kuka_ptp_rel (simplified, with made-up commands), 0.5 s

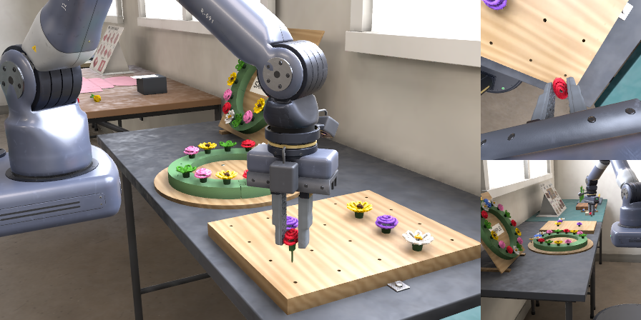R joints 59 49 78 0 53 -101, 319 -435 89, 0 0 -100, 67 -74 0, 21. Torso joints 482. Base. Camera -17 -1006 396, 40 87 -29, 91 -42 -2

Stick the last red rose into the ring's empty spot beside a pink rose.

PTP_REL {A1 -9.77, A2 -12.32, A3 19.76, A4 -0.04, A5 -7.44, A6 9.80}
GRIP(18.7)
